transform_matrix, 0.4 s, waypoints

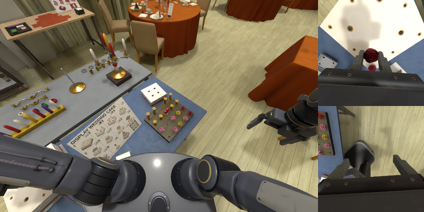R 198 -436 381, 0 0 -100, -57 -82 0, 110. L 73 644 172, 0 0 -100, 100 5 0, 34. Base. Head -1 56. Camera 42 -1 829, 56 -2 -83, -3 -100 0
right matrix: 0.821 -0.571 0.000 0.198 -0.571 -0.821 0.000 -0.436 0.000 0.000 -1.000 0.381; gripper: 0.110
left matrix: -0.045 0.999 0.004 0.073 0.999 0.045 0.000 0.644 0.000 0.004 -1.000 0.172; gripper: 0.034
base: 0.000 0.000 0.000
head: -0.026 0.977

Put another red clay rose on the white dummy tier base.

right matrix: 0.821 -0.571 0.000 0.198 -0.571 -0.821 0.000 -0.436 0.000 0.000 -1.000 0.382
left matrix: -0.255 0.967 -0.003 -0.035 0.967 0.255 0.001 0.672 0.002 -0.003 -1.000 0.140; gripper: 0.028
